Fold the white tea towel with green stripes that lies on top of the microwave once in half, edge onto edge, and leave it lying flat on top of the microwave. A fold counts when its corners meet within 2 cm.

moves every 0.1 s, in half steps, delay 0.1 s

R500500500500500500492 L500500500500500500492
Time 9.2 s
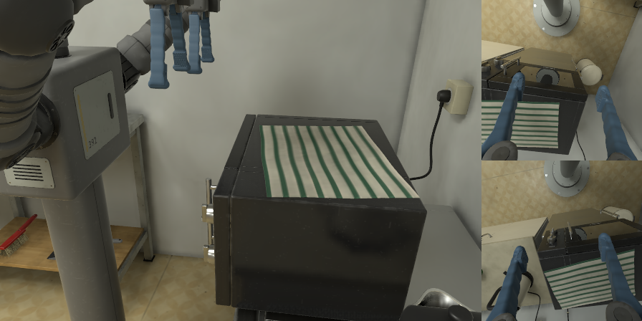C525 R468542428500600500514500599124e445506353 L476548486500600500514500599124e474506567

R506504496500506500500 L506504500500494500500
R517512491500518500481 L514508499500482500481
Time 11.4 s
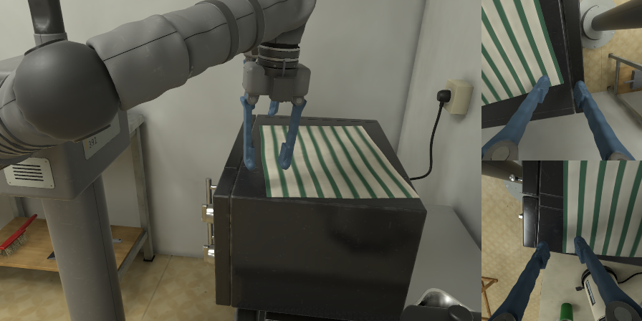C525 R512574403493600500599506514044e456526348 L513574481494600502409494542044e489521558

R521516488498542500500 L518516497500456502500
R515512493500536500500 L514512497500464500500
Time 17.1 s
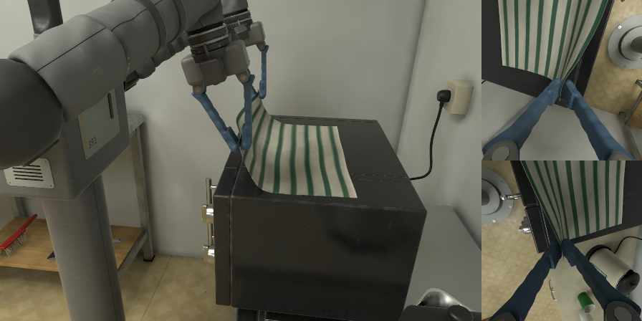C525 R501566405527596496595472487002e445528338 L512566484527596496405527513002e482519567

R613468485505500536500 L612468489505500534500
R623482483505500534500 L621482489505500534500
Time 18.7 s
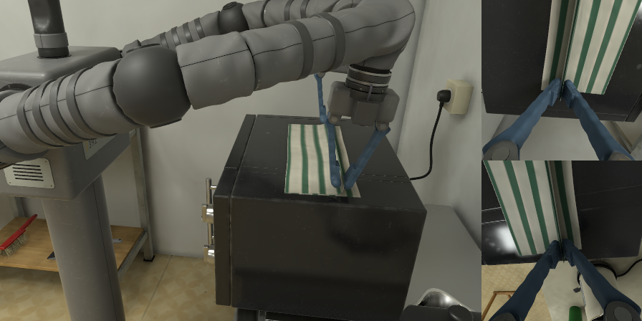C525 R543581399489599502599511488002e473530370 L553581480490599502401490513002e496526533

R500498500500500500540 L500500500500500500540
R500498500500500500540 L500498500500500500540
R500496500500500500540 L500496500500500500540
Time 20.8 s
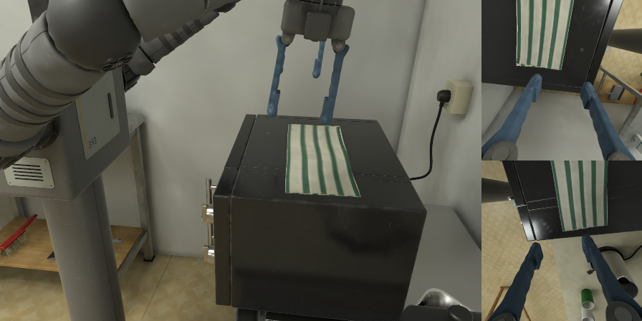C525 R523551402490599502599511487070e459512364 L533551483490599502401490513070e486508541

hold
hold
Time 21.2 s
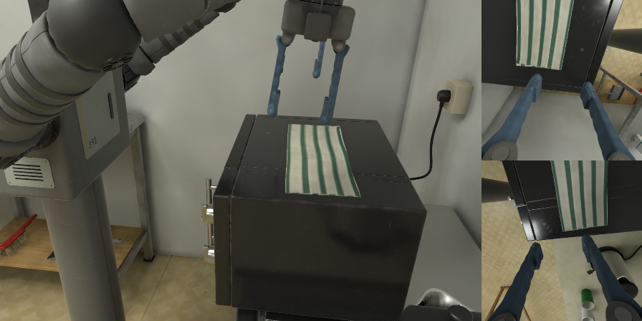C525 R523551402489599502599511487070e459512364 L533551483490599502401490513070e486508541

done
